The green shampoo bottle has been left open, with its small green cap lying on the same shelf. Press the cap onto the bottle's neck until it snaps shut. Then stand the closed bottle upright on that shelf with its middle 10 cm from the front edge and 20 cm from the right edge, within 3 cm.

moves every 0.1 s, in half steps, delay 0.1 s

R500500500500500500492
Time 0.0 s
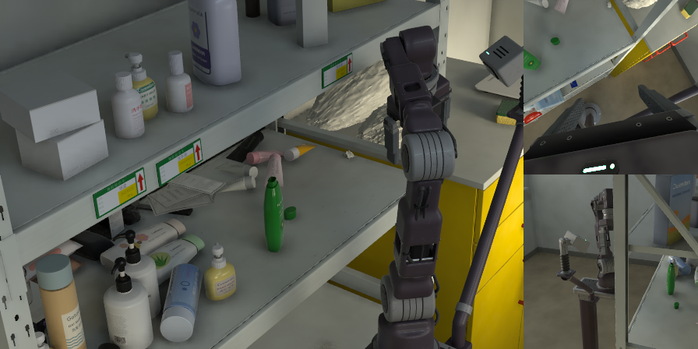C528 R564690631508592539582472550110e554653547

R491510507501496504500
R475524518500492510484
R458540531501488518500
R447552540502484525492
R438562544505480527500
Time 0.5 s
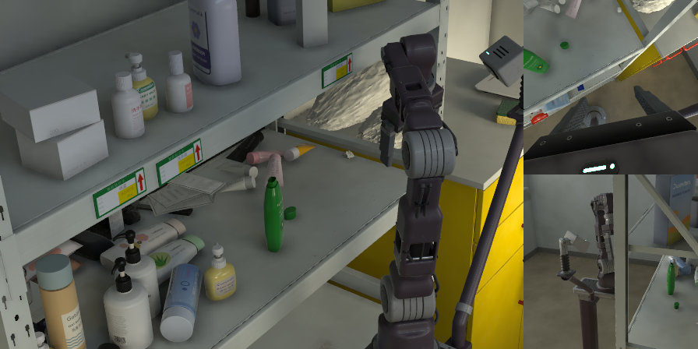C528 R558696635497592539581479555086e554653549

R429566547507478530492
R425570548509478532500
R421570547510480534492
R419572547513482533500
R417572545513482531500
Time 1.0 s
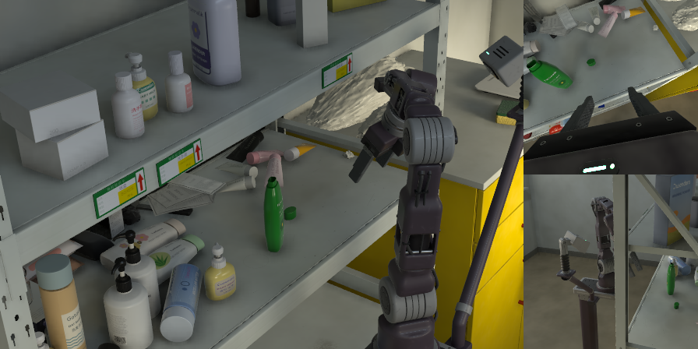C528 R539714647466584542573496568070e556651557

R420568543516484527500
R422564541516488525500
R427558538516490523500
R433552537517494521500
R444542533519496519500
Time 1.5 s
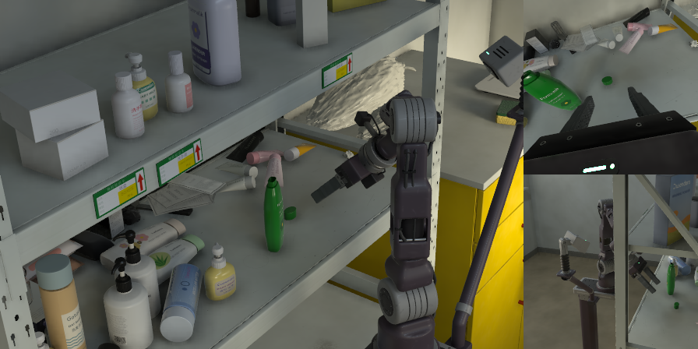C528 R520730657444569546565502576070e552650574

R455532529519498517500
R472520524516500513500
R488508512509500508500
hold
hold
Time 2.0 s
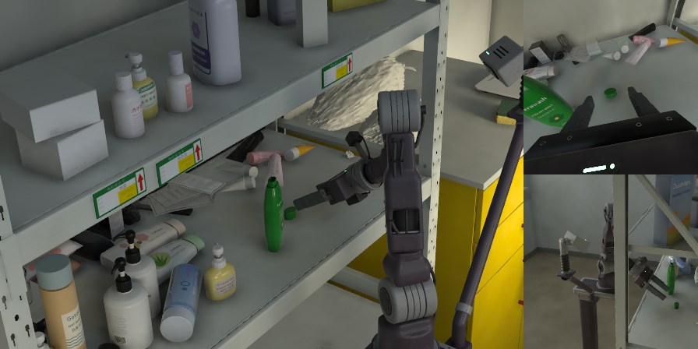C528 R511736663436556553564500577070e549653588

R497504504500500500486
R482518513
R463534524
R456544529
R458544529
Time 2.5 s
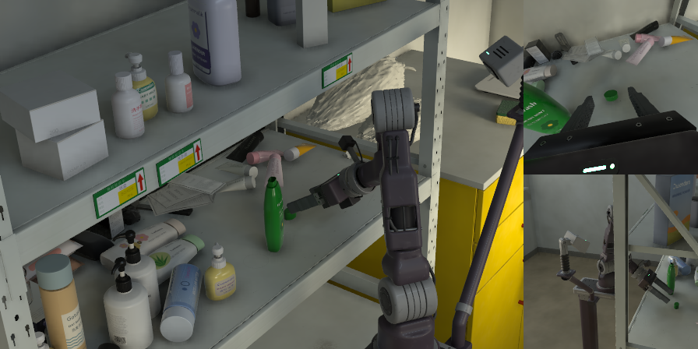C528 R507741666436556553564500577062e547654593

R467538525
R475530518
R484520511
R490512509
R495504505
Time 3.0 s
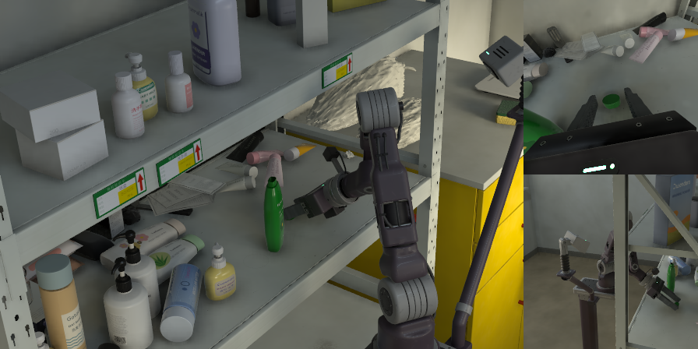C528 R500749671436556553564500577056e542659604

hold
hold
R500500500500500500460
R500500500500500500460
R500500500500500500460
R500500500500500500460
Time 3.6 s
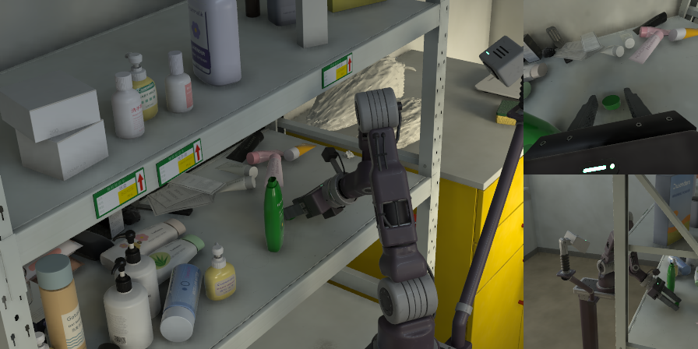C528 R499749671436556553564500577044e541659605

R500500500500500500466
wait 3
R500488500
R503472496
R507452485502496500500
R513438474504490503500
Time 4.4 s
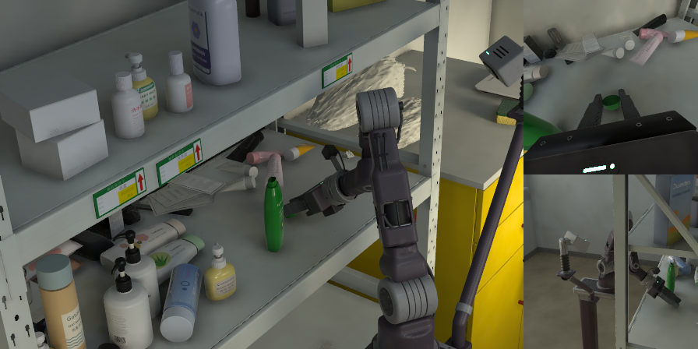C528 R499747671436556553564500577033e542658603

R517426460506486503500
R519422450504484503500
R516418440502482502500
R513420435502480502500
R508422430502478500500
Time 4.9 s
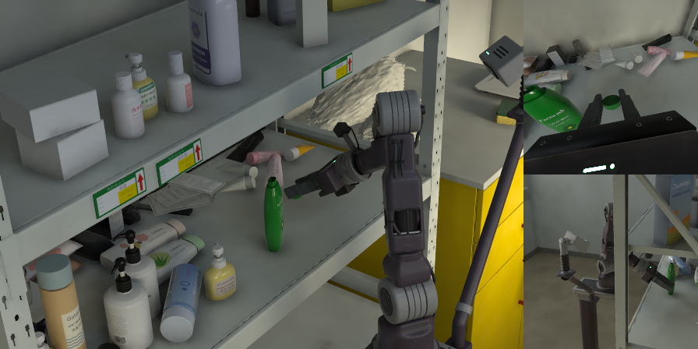C528 R504728661429553547555499584033e549652584

R502426427500476500500
R494434428498476500500
R487442431496476499500
R482454438496476497500
R484466451497476495500
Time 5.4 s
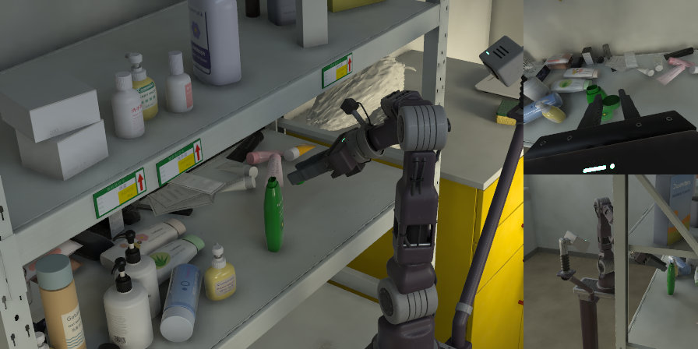C528 R504710643422554533538499593033e555650565

R489480472496484497500
R496492489
hold
hold
R486500502511500498500
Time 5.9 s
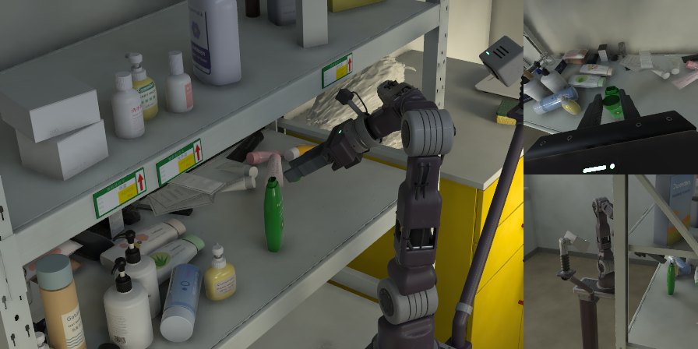C528 R502706636420556523527500596033e556651562

R471500503521500493500
R463500504528502493500
R463500504530502491500
R465500504532500491500
R471500505532500491500
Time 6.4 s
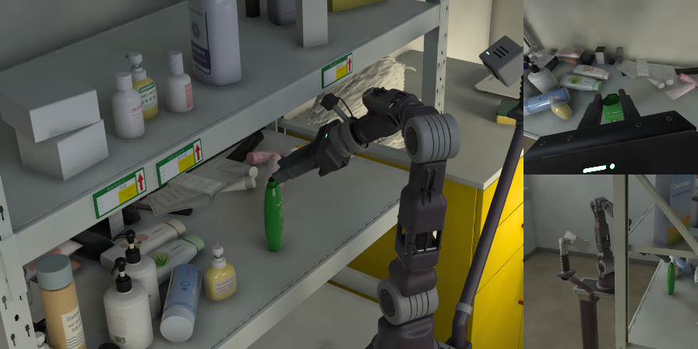C528 R495706637423555533528483595033e558651558

R477502504523500494500
R484502501515500496500
R492506501
R498510500
R501512504
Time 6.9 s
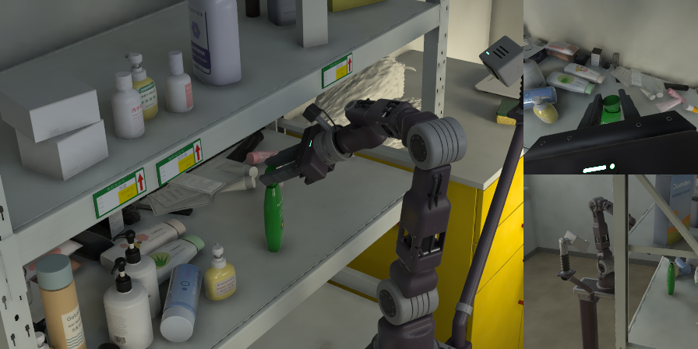C528 R490707638426552542526464590033e559652555

R501508506
R503506509
R503506507
R501508504
R500506502
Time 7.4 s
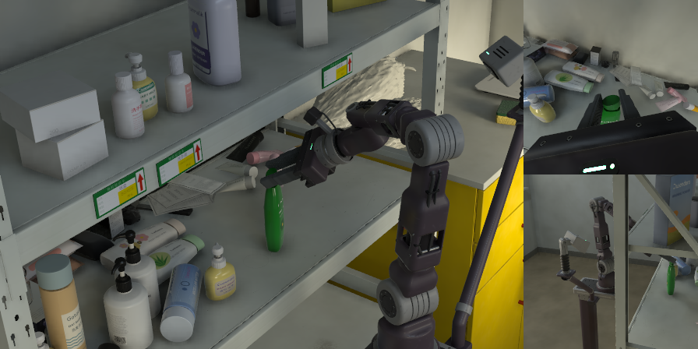C528 R490709639426552542526465590033e558651557

R500502502487500504500
R502500502475500506500
R501498504466500508500
R501498504466500508500
R501500504466502508500
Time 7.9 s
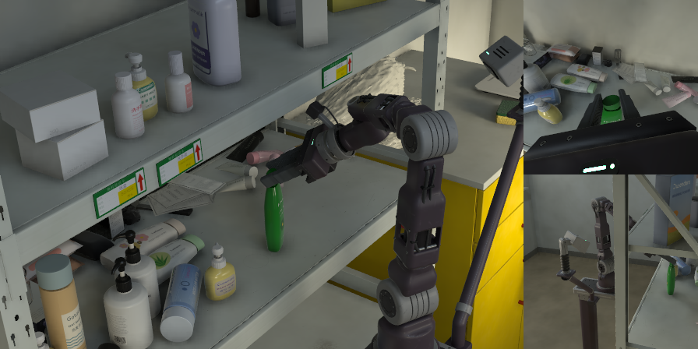C528 R490709640424555535527478594033e556651561

R502504502470500509500
R500504500481500507500
R498504498
hold
hold
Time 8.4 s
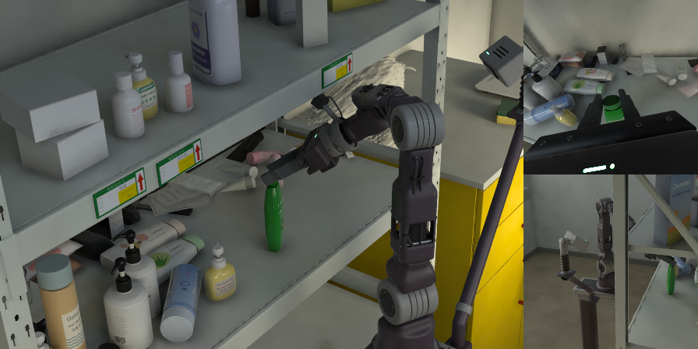C528 R490709640420556523528500596033e553650568

hold
R500502500
R500506500
R500510500
R500512500
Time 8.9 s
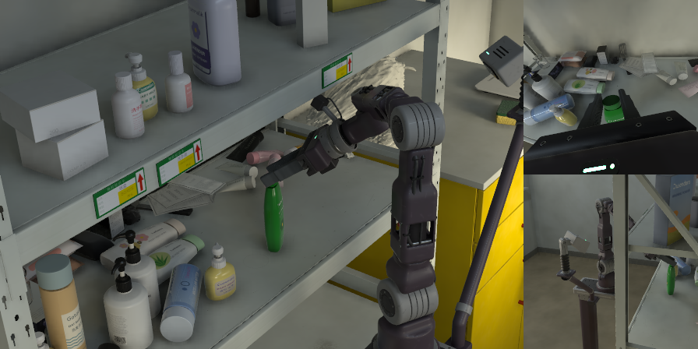C528 R490710640420556523528500596033e553650568

R502512500
R500514500
R500514500
R500516500
R500518500
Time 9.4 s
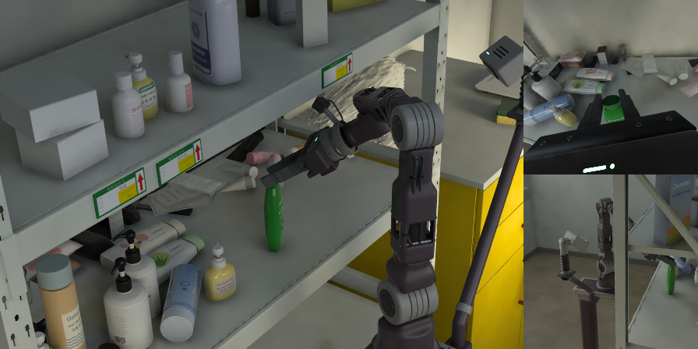C528 R490711640420555524528500596033e553650568

R500520500
R500522500
R500500500500500498500
R500500500498500498500
R498500502498500498500
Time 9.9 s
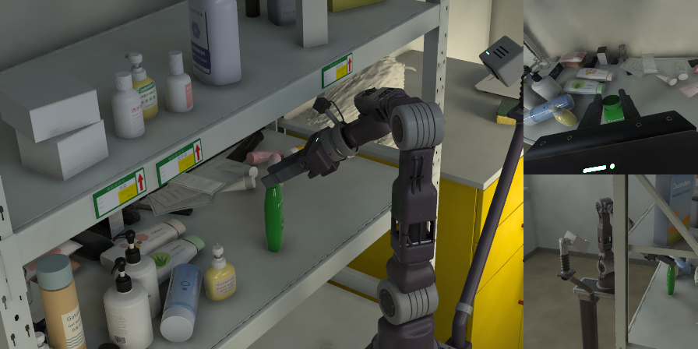C528 R490711640420555524528499596033e553650568

hold
R500500500
hold
hold
R500494500498500498500
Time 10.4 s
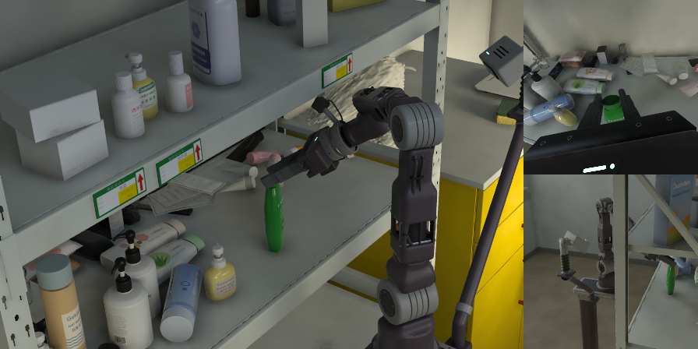C528 R490711640420555524528500596033e553650568

R500488500
R500486500
R500486500
R500488500
R500492500
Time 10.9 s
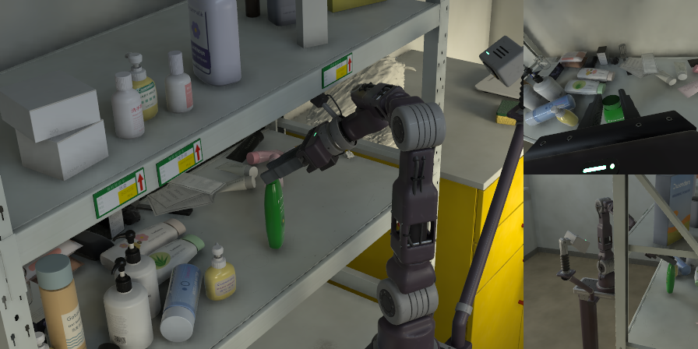C528 R490708640421556523528500596033e553650568

R500496500
hold
hold
R516498515500506500500
R533496534500512500500
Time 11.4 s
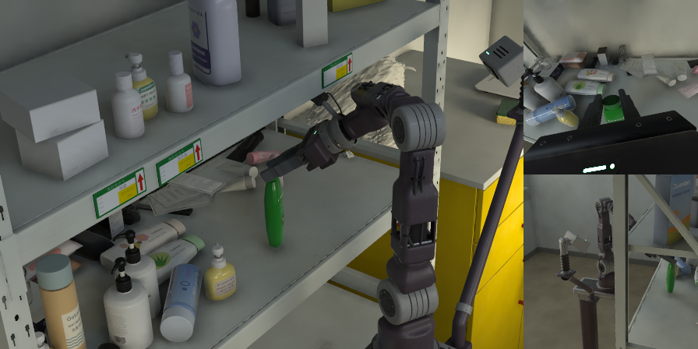C528 R490707640421556523528500596033e554650567

R549496555500520500500
R562496567502524500500
R574498578502528500500
R581498585500528500500
R583498587500530500500
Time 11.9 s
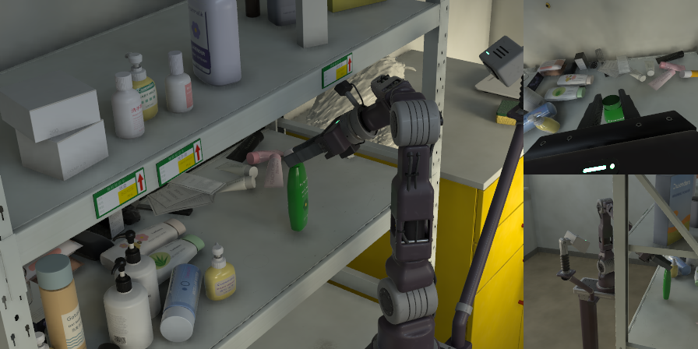C528 R505707656426556538546500589033e553650571

R583500587500532500500
R585502587502536500500
R581504585502538498500
R569504573500536498500
R555506556500534500500
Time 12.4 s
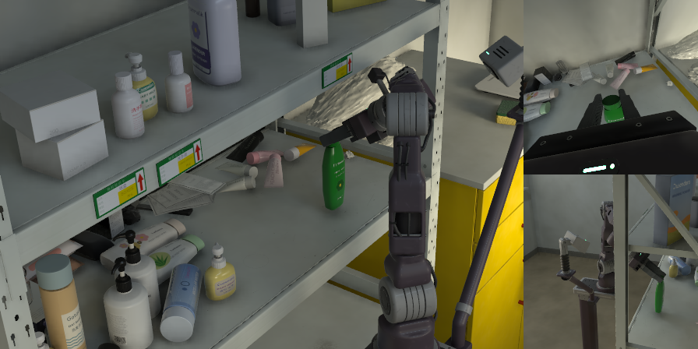C528 R526707678440556557569500572033e551651582

R540506541500526500500
R526508527502518500500
R515510517500510500500
R510510510
R505508505
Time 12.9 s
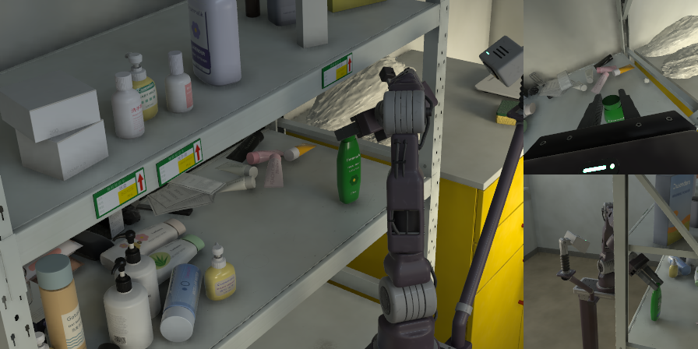C528 R534709686451556566580500559033e551652586

R502508502
R500506500
hold
hold
hold
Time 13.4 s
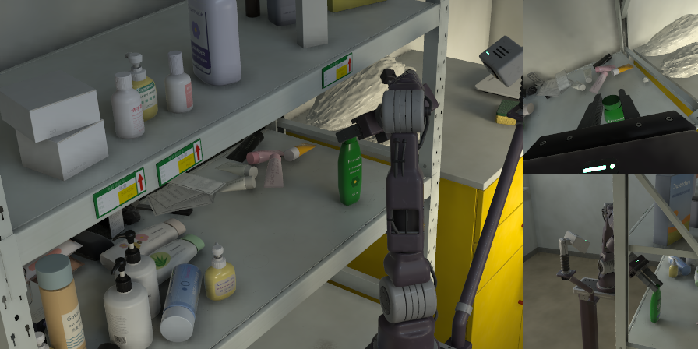C528 R534711686451556567580500559033e550652587

R500502500500500500530
hold
hold
hold
hold
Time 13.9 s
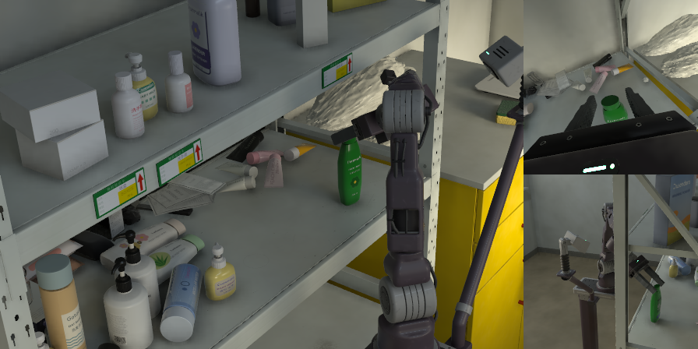C528 R534711686451556567580500559063e550652587

hold
R508498489
R522496467
R540492444
R555490426
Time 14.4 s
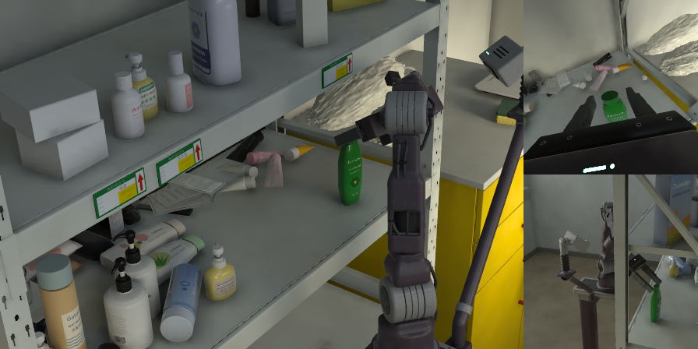C528 R537710682451556567581500559063e551652585

R558490423
R551492429
R534496453
R516500478
hold
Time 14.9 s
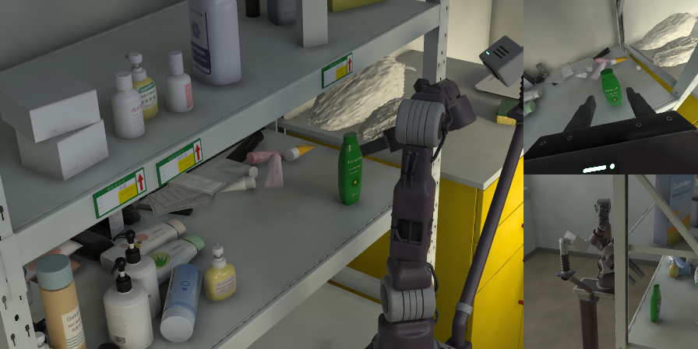C528 R549708667451556567581500559063e555650571

hold
R500500500
hold
hold
hold
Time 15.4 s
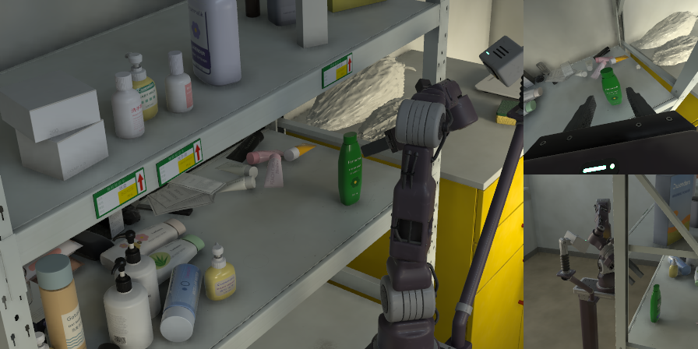C528 R549708666451556567580500559063e555650571

hold
hold
hold
hold
hold
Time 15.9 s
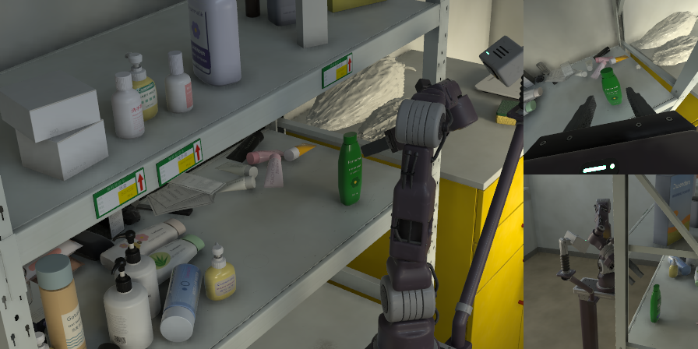C528 R549708666451556567580500559063e555650571

done
